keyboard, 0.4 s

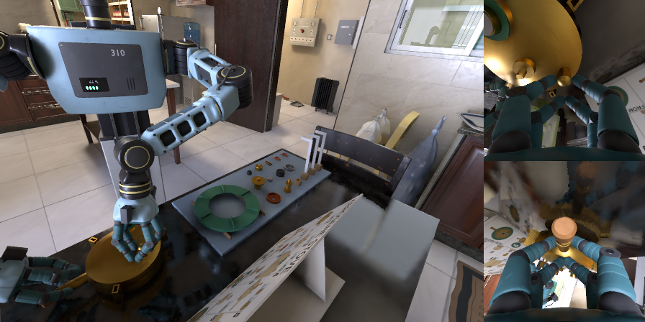R -350 484 281, 69 63 36, -66 34 67, 14, tips 19 -16 130, 19 15 130, -19 5 131, -19 -5 131. L -209 436 323, -1 95 -31, 100 0 -4, 21, tips 19 19 131, 19 -19 131, -19 -6 131, -19 9 131. Base. Camera 1302, 3 51 86, 100 -5 0

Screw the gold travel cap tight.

R> x14 L> a10 f1 w5 e38 x10 thumb 0 -5 -1 index 0 9 -2 middle 0 8 -3 ring 0 -6 -2
